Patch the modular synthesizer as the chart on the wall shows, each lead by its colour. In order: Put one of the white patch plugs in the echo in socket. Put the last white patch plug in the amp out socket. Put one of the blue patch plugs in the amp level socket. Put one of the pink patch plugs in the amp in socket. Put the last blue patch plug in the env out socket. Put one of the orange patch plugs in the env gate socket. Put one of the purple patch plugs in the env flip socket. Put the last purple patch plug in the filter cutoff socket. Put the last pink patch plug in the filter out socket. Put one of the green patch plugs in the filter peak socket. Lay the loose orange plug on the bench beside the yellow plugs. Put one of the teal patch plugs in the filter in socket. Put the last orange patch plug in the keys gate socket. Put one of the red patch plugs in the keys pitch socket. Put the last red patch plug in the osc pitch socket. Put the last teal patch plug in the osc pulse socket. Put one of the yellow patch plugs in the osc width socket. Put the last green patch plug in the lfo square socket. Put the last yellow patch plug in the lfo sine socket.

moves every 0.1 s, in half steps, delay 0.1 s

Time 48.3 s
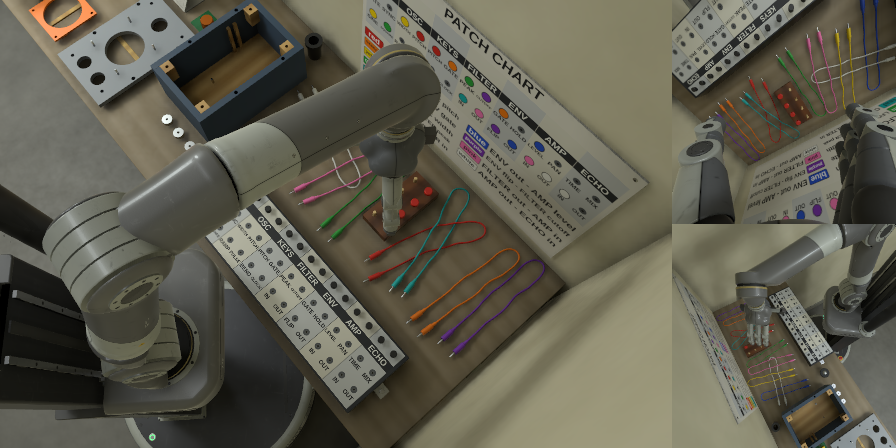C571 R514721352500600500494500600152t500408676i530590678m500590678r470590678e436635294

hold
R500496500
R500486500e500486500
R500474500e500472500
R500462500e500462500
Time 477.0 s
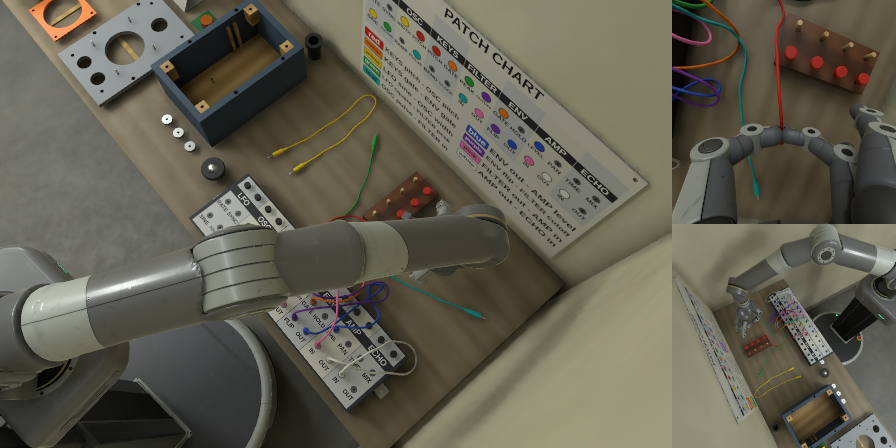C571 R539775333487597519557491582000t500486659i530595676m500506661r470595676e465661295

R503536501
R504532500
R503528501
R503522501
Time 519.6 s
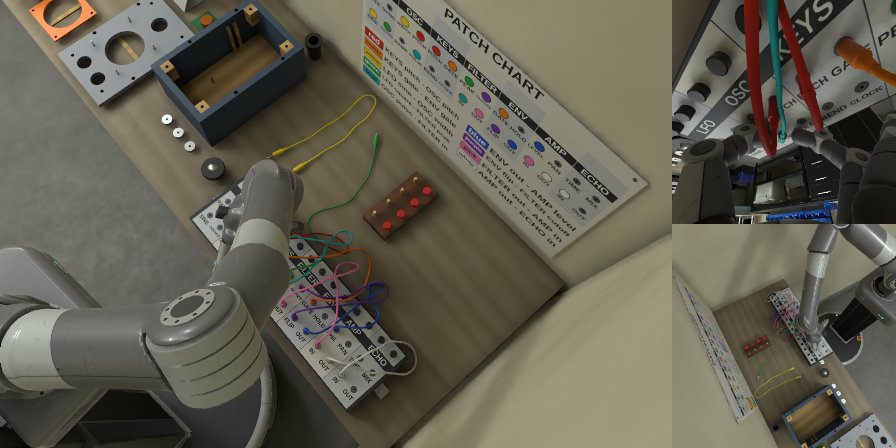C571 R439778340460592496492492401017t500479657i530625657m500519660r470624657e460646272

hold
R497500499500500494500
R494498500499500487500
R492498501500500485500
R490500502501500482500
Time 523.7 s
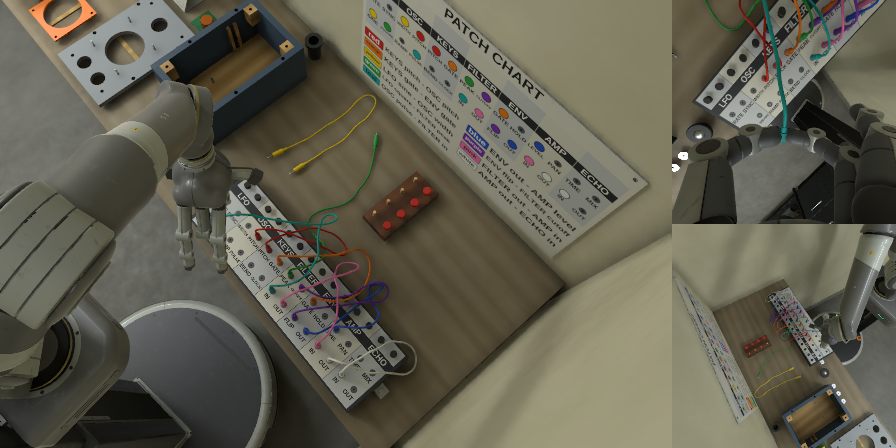C571 R436745341504596472484473405004t500485657i530594676m500512660r470595676e430612287

R507502491483514451500e469498573
R513532484487514451500
R516552481491512452500
R511554485495508450500
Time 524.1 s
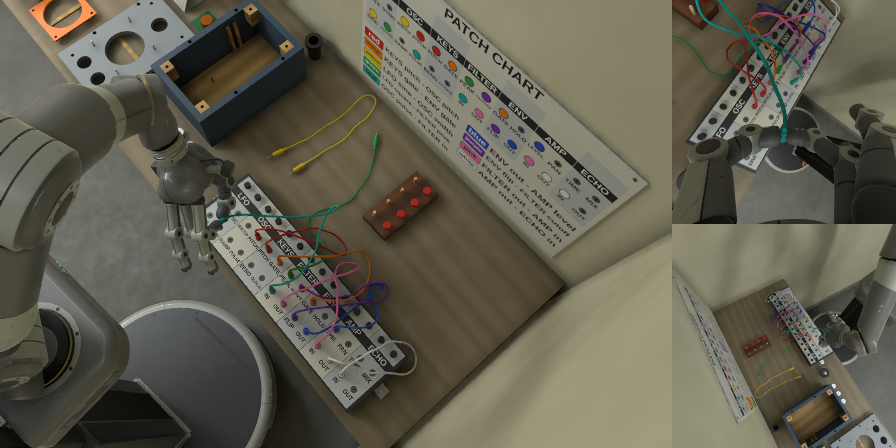C571 R439747338534584458463471412004t500485657i530594676m500512660r470595676e421610304

R506548487499506449500
R502542488501500448500e486556611
R500538489501496448500e485568614
R501540493500494457500e489574601
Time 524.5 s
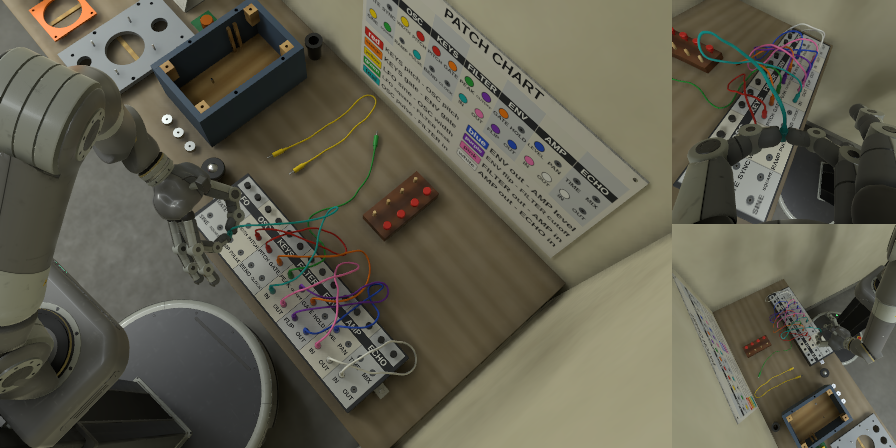C571 R441757336562565456452487413004t500485657i530594676m500512660r470595676e420620326

R503546492500492474500e494570578
R505546491501494487500e502556553
R503540492500498496500
R502528495
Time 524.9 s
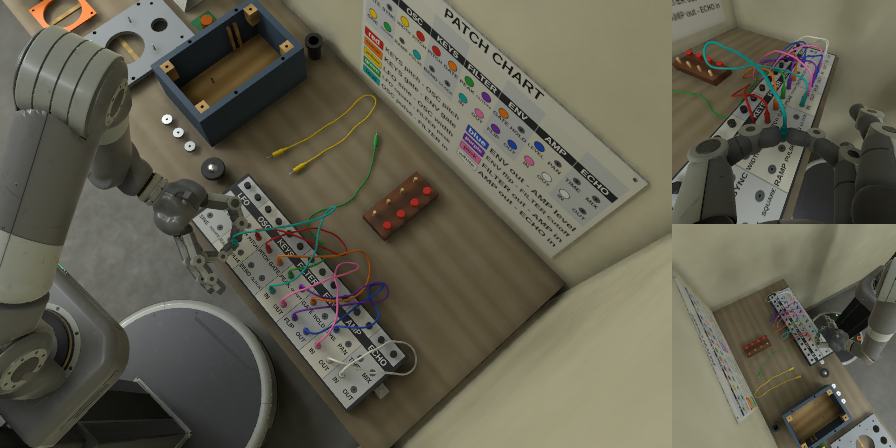C571 R442766334575553460454496411004t500485657i530594676m500512660r470595676e419635344

hold
hold
hold
hold
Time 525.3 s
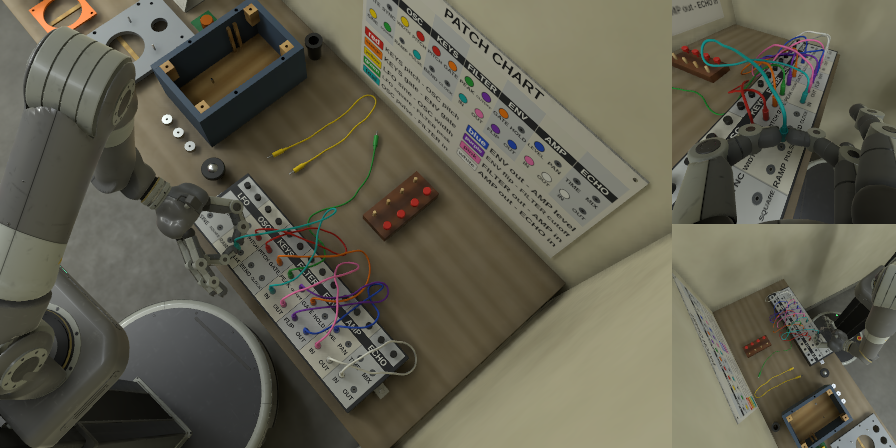C571 R442768334574553459454496411004t500485657i530594676m500512660r470595676e419638346

hold
R499500498
R499502498
R498512501501502497500
R496522501500502496500
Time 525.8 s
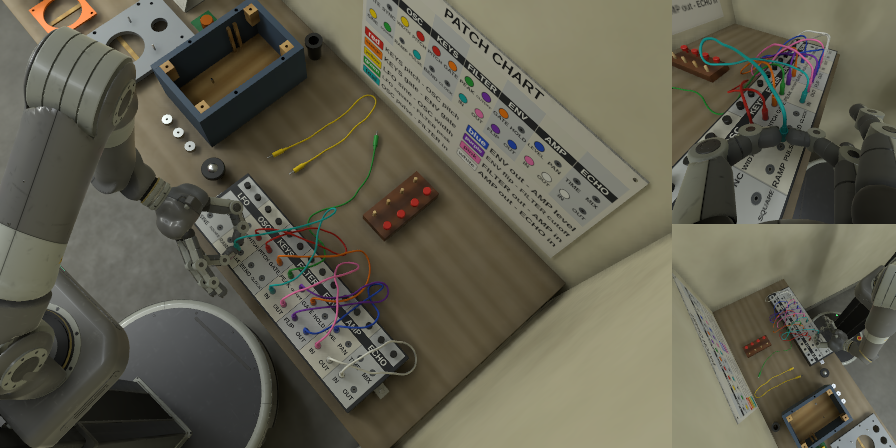C571 R442769334574553459454496411004t500485657i530594676m500512660r470595676e420638346

R498522501
R500518500
R504512499
R504510499
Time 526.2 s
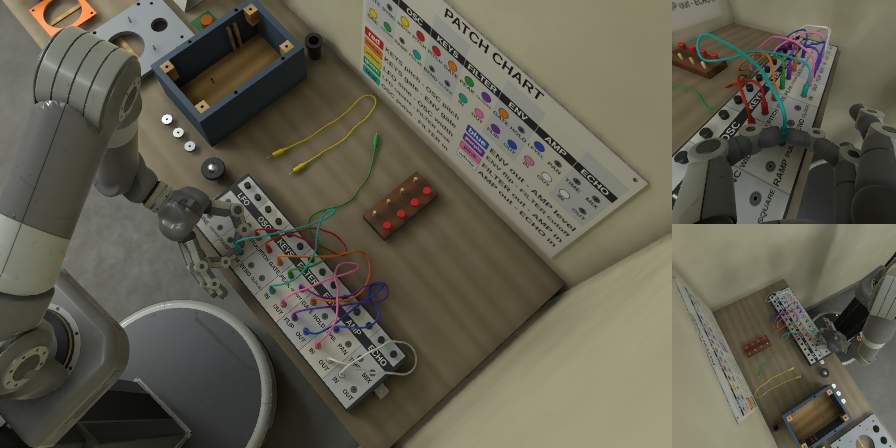C571 R442773334575552459453497412004t500485657i530594676m500512660r470595676e419644350

R501508497
R499506498e506508500
R500506500
R500506500
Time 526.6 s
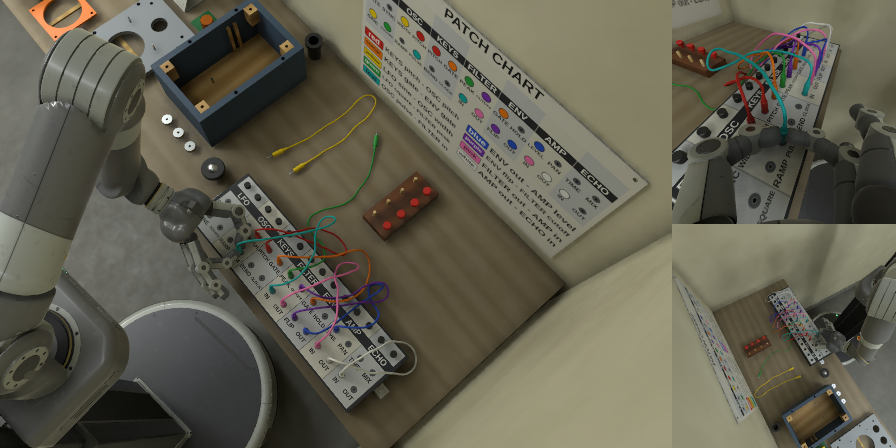C571 R442775334575552459454497411003t500485657i530594676m500512659r470595676e420645351

hold
R500506500
R500508500
R499508498
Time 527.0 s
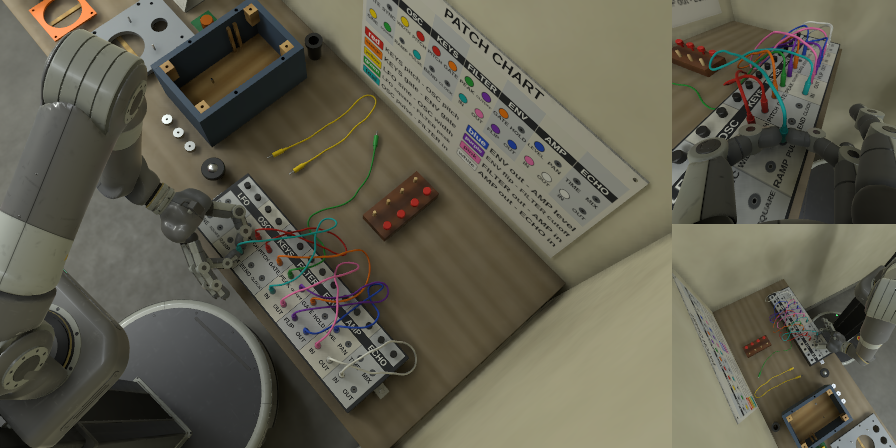C571 R442775334575552459454497411003t500485657i530594676m500512659r470595676e420646351

R499508498
R500510500
hold
hold
